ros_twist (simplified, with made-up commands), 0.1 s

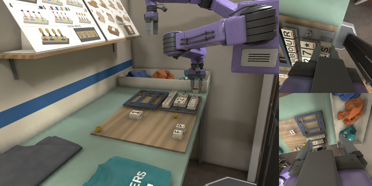R 597 -215 399, 0 0 -100, 0 -100 0, 94. L 306 -153 78, 0 0 -100, -100 -4 0, 33. Base. Camera 118 952 452, 43 -84 -33, -90 -44 -5

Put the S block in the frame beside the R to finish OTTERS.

right_twist: {linear: {x: 0.000, y: 0.000, z: 0.000}, angular: {x: 0.00, y: 0.00, z: 0.00}}
right_gripper: {position: 0.094}
left_twist: {linear: {x: 0.000, y: 0.000, z: -0.041}, angular: {x: 0.00, y: 0.00, z: 0.00}}
left_gripper: {position: 0.024}
cmd_vel: {linear: {x: 0.000, y: 0.000}, angular: {z: 0.00}}
